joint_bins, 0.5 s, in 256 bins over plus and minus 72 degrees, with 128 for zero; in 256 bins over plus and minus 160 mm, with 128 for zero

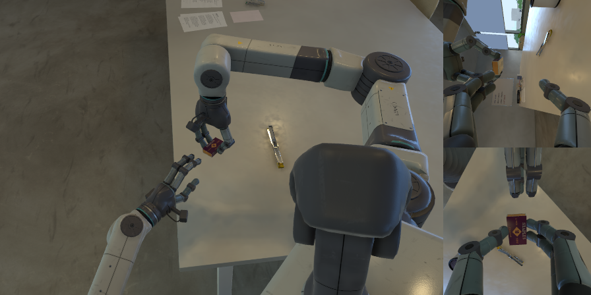R joints 97 71 -80 106 -89 96 -145, 500 -331 206, 0 0 -100, 100 0 0, 27, tips 0 -22 145, 12 22 146, -12 22 146. L joints 53 12 -65 94 110 -27 -64, 511 -261 152, 0 -100 -1, 0 1 -100, 74, tips 0 46 146, 12 -45 147, -12 -45 147. Torso joints 198. Camera 90 169 905, 41 -53 -74, -79 -61 1

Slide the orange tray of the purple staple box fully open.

128 128 128 128 128 128 128 24 128 128 128 128 128 128 128 128 128 129 121 126 121 129 130 125 149 128 128 128 128 128 128 128 128 128 129
